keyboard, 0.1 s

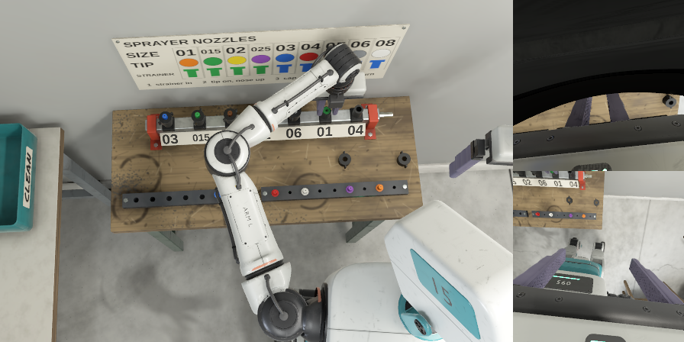R 394 905 230, 0 100 0, 100 0 -6, 128. L 162 1287 487, 0 100 0, 100 0 4, 26. Base. Camera 1399, -1 97 25, 100 1 0

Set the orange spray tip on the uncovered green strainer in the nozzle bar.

L> r7
